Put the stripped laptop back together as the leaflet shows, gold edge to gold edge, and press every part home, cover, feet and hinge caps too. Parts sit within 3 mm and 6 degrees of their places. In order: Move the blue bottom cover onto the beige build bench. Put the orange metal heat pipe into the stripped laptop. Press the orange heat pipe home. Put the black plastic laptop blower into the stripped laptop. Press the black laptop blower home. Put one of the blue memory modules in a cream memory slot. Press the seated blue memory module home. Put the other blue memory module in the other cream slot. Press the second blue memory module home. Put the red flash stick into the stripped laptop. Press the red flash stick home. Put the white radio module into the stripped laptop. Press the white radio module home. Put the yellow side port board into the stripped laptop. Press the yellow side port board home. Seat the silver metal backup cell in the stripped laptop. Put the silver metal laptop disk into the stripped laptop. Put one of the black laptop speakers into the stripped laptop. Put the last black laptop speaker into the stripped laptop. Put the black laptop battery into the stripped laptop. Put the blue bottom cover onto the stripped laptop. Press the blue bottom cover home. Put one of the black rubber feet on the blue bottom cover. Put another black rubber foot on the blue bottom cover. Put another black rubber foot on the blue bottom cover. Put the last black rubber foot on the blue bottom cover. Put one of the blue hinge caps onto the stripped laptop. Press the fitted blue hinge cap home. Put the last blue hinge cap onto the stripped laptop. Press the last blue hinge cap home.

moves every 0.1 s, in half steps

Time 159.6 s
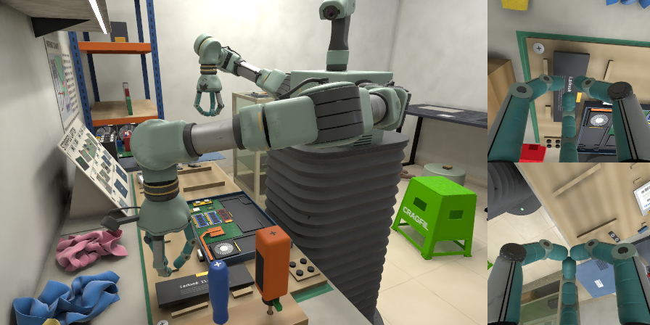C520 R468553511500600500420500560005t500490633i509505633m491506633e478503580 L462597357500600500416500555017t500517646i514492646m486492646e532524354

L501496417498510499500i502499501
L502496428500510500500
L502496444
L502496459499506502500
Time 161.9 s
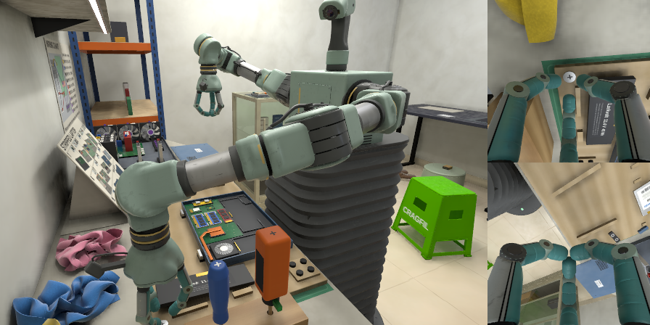C520 R468553511500600500420500560005t500490633i509505633m491506633e478503580 L462611343501600500426500567024t500520646i517490646m483490646e529534356

L503528503
L504516501
L502506501
hold
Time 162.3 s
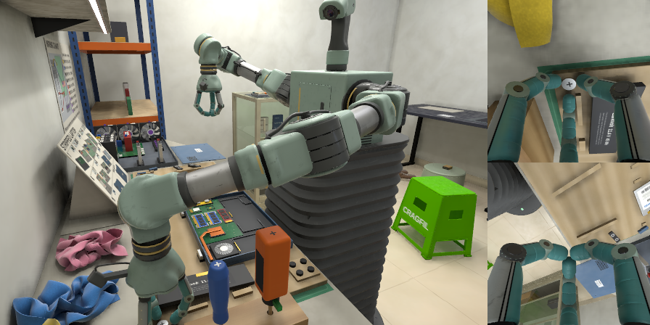C520 R468553512500600500420500560005t500490633i509505633m491506633e479503580 L462615343501600500427500568024t500520646i517490646m483490646e528537357

hold
hold
Lt500496500i497502500m503501500
Lt500495500i496502500m504502500
Lt500495500i496502500
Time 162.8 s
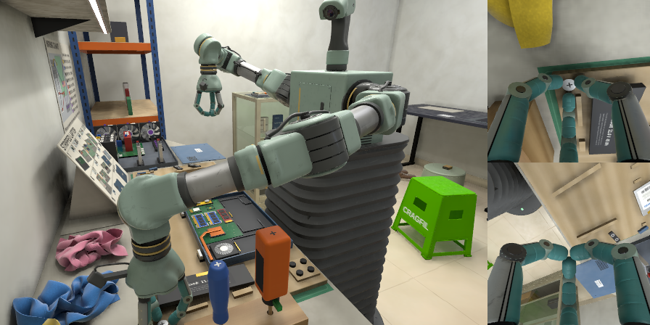C520 R468553512500600500420500560005t500490633i509505633m491506633e479503580 L461615343500600500427500568017t500516647i515492647m485492646e528537357

L504498501t500495500i496502500m504502500
L504502501t500495500i496502500m504502500
L504506501t500495500i496502500m504502500
L504510501t500499500i499501500m501500500
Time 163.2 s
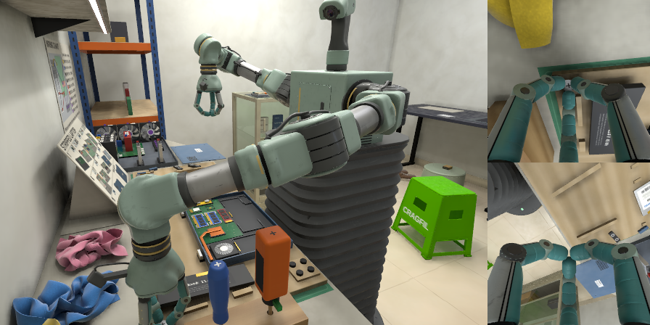C520 R468553512500600500420500560005t500490633i509505633m491506633e479503580 L461615343500600500427500568010t500511647i512493647m488493647e528537357

Lt500497498i496503497m504503497
Lt500495497i493504496m507504496
L504508501
Li493504497m507504497
hold
